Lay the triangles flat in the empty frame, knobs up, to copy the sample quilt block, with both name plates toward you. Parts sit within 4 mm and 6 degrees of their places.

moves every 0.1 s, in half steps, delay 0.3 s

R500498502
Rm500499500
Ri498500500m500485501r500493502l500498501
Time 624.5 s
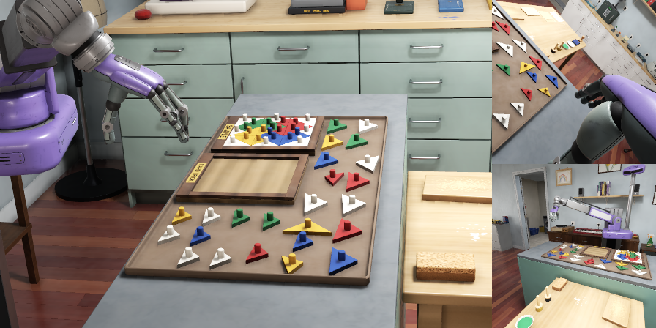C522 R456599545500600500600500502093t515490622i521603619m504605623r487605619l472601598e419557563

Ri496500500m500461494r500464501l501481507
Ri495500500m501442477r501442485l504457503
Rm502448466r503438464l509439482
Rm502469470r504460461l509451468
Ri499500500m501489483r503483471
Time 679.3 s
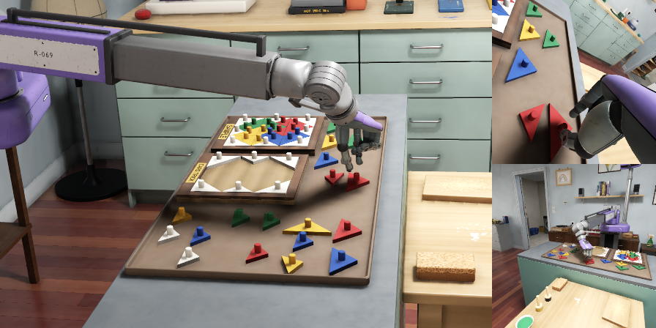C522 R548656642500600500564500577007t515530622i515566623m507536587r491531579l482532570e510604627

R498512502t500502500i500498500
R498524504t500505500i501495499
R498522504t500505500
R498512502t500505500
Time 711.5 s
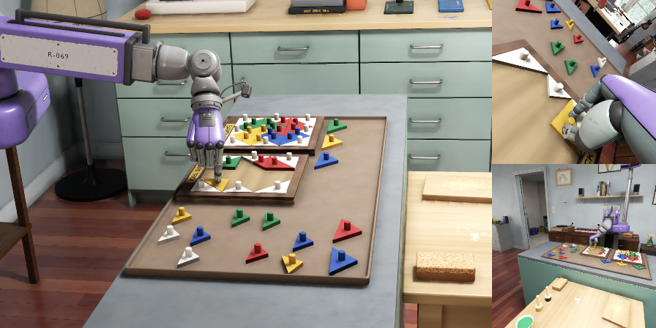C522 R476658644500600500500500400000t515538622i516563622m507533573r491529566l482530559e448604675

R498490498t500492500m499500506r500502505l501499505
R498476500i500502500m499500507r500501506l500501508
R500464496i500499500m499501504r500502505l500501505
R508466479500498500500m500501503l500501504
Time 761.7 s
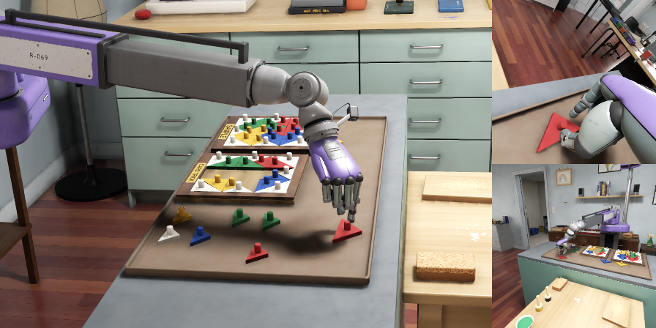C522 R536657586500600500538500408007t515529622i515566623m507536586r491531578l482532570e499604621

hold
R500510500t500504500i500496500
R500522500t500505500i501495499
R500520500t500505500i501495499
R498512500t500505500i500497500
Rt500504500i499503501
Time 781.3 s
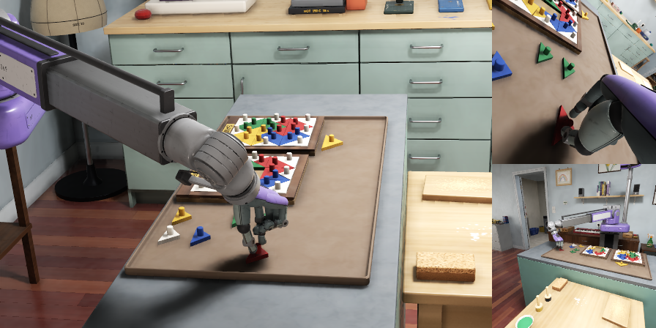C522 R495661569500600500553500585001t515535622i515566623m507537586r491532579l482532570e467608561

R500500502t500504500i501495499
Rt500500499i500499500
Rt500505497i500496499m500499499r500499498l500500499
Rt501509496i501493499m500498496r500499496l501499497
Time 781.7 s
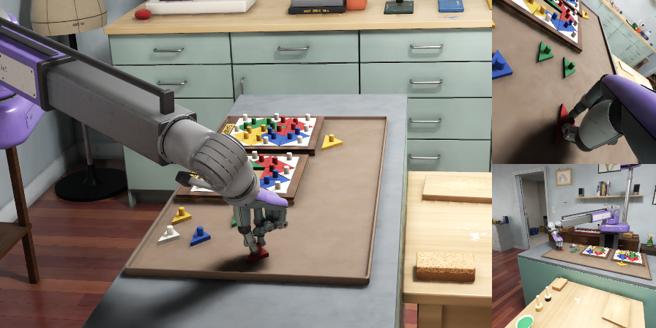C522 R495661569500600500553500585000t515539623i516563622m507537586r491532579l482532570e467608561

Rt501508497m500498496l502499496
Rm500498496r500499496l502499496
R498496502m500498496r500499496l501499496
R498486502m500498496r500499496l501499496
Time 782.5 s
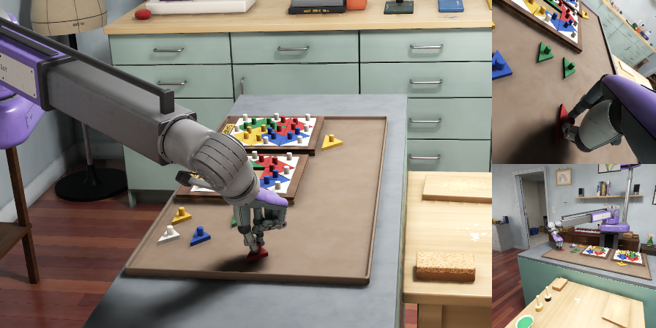C522 R495660569500600500553500585000t516539622i516562622m507534581r492530572l483530563e466606562

R500460546500546500500m500499496r500500496l500501499
R497480568500568500500
R498492586500586498500m500500497r500500497
R499498594500594496500
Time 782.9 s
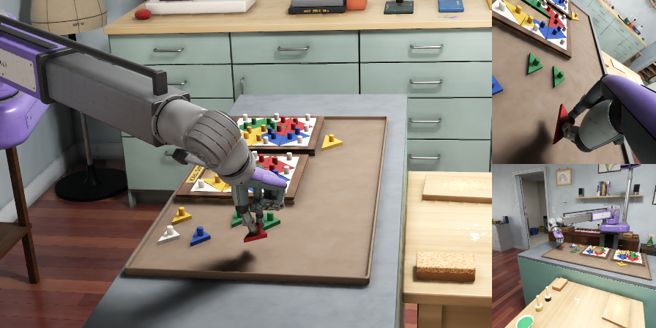C522 R496650573500600500565500576000t516539622i516562622m507533576r492529569l483531560e461598570

R499498594500594496500
R499500594500596496500
R499500594501596494500
R499498592501592492500
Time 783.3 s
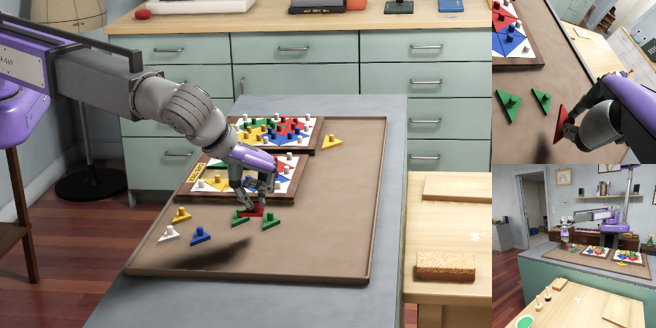C522 R495649590501600500597499523000t516539622i516562622m507533573r492529567l483531559e449597601

R499498588501588492500
R501498589503588492500
R501498589503590490500
R501500591505592490500
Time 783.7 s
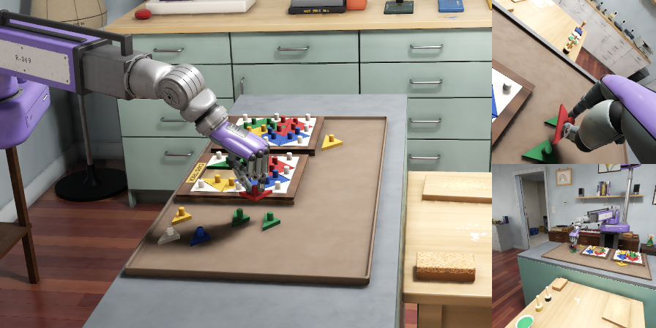C522 R495649609505600500590495456000t516539622i516562622m507533573r492529567l483531559e444598635

R499500592507594489500
R499500592509596487500
R499500590511596487500
R500500582513586489500
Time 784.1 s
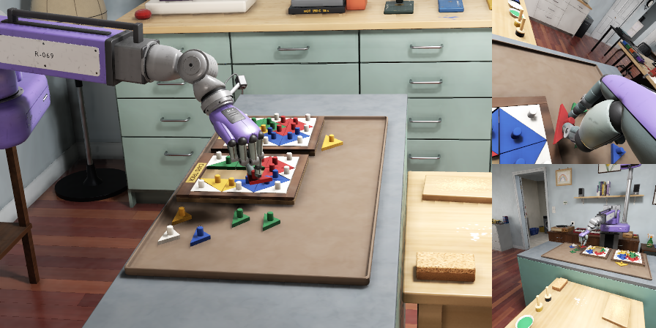C522 R495649628512599499543493410000t516539622i516562622m507533573r492529567l483531559e451599663

R501500572513574493500
R501504556510558497500
R500508540508540499500
R498518524506524501500
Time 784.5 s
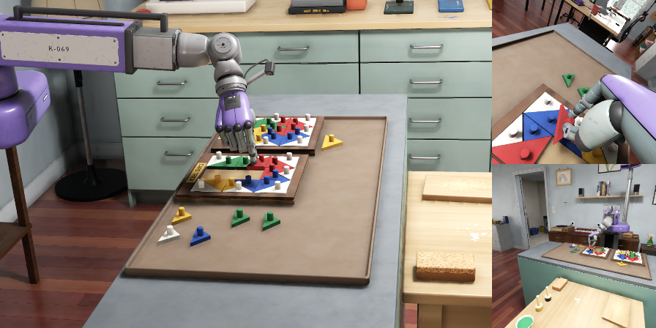C522 R495648647521598496480500402000t516539622i516562622m507533573r492529567l483531559e463598680

R499530512504512502500
R500526504504506502500
hold
hold
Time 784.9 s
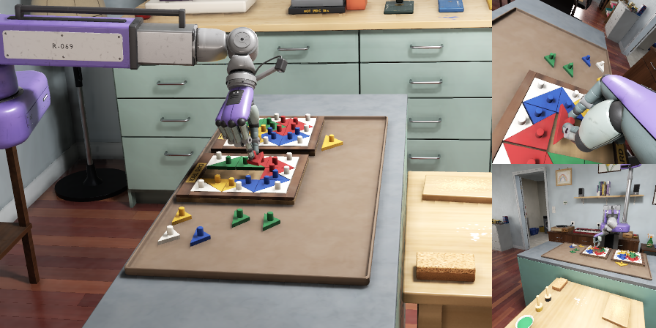C522 R495651654521598495455505411000t516539622i516562622m507533573r492529567l483531559e469600684

hold
hold
hold
R498500498
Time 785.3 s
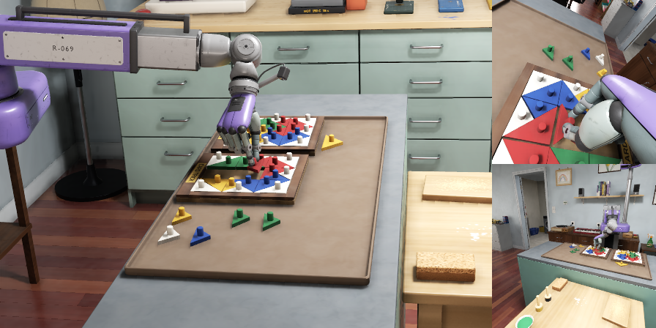C522 R495654654520598496453506412000t516539622i516562622m507533573r492529567l483531559e470601684

R498500496
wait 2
R498504500
R498510500
R500510500500498498500
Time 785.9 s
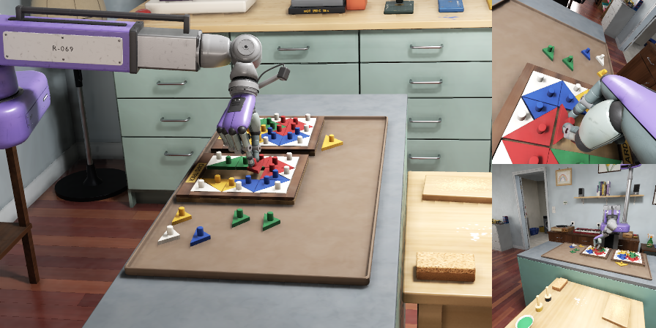C522 R495654654520598496453506412000t516539622i516562622m507533573r492529567l483531559e470602683

R498506500
R496504500500500500500
R496502500500500502500
R502500498503500512500
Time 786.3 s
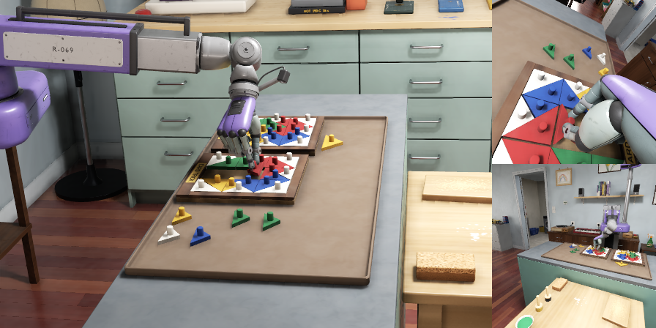C522 R495656654521598496454506411000t516539622i516562622m507533573r492529567l483531559e469603684

R506502497506500525500
R510504497505500529500
R508504497506500525500t502507498r500501497l501500500
R506504497505498515500
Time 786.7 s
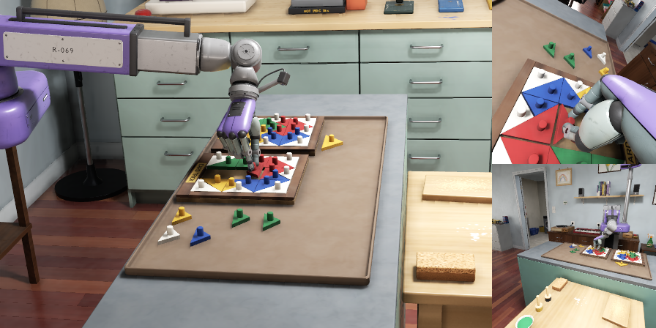C522 R495657654515599497454504411000t516539622i516562622m507533573r492529567l483531559e474604683

R504504498
R500502498500498500500
hold
hold
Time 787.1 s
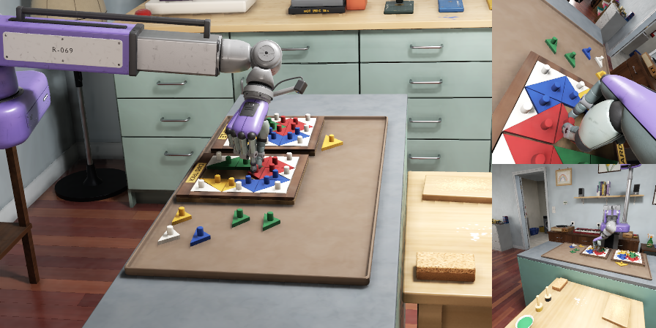C522 R497658654500600500454500411000t516539622i516561622m507533573r492529566l483531558e481605682

hold
R498498500t501504499i500497500r500500499
R498496500t500501500i500501500r500500501l500500501
Rt500499500r499500500l499500500
Ri500501500r500500499l500500499
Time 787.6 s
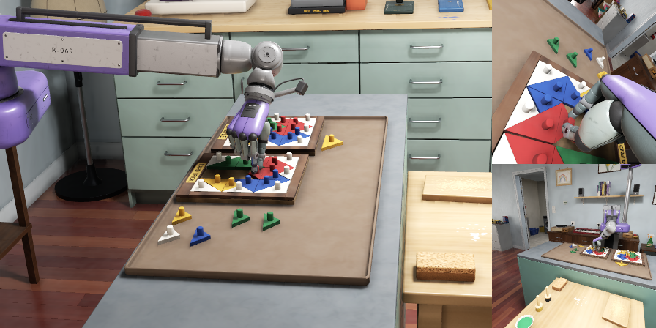C522 R497658654501600500455500411000t516539622i516561622m507533573r492529566l483531558e481605682

Rt500499499i500501500r500500499l501500500
Rt500499499l501500500
R498496498t500495500i499505501m500500501r500500501l500500501
R498490498t499492500m500500506r500500503l500500506
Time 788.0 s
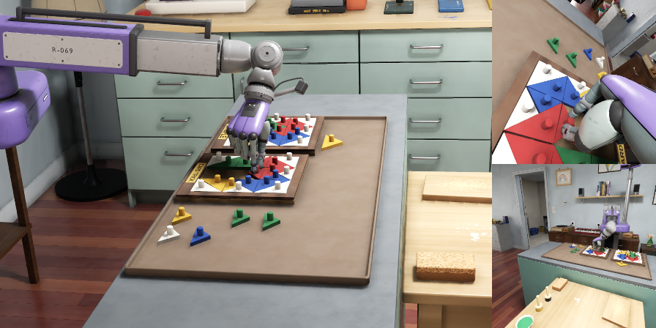C522 R497658654501600500455500411000t516537622i516563622m507533573r492529566l483531558e481605682

R498476500i499503500m500501505l500500505
R498466498500498500500m500500507r499500503l500501509
R496466482500484500500i500499500m500500506r499500503l499501505
R492476463500468500500m500501506r499501503l500501505
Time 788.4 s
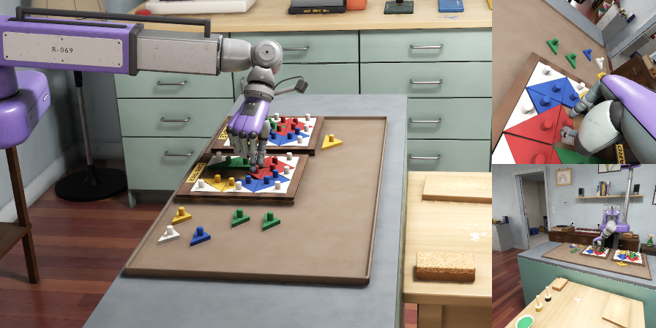C522 R497656654501600500455500411005t515531622i515567623m507533577r492529569l483531561e480603682

R484488438500450500500m500501503r500501503l500501504
R480494418500432500500m500501502r500501503l500501502
R477498403500420500500m500502503r500501503l500501502
R476498397498414498500r500501503l500501502
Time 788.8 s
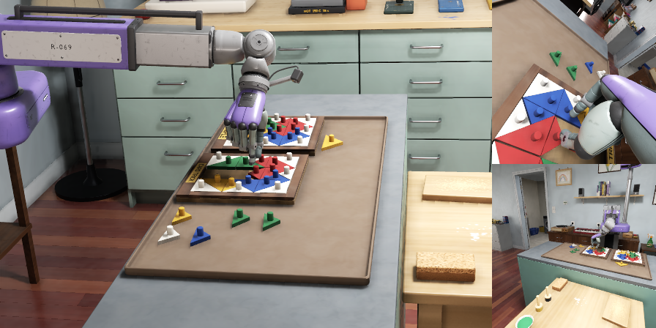C522 R495651646500600500475500403006t515529622i515566623m507534584r491530574l482532567e473599676

R476498393498410498500
R476500393498410498500
R477508403498420498500l501500502
R480516418498434496500
